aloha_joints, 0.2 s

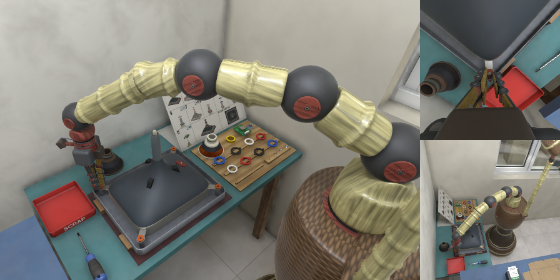R joints -21 64 15 45 0 55 168, 778 290 69, 0 0 -100, -55 84 0, 14. Torso joints 228. Base. Camera 81 609 834, 45 -63 -63, -79 -61 5
[-0.368, 1.116, 0.267, 0.781, 0.003, 0.968, 2.927, 0.10, 0.228, 0.000, 0.000, 0.000]

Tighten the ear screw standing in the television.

[-0.368, 1.122, 0.265, 0.776, 0.003, 0.971, 2.884, 0.17, 0.227, 0.000, 0.000, 0.000]
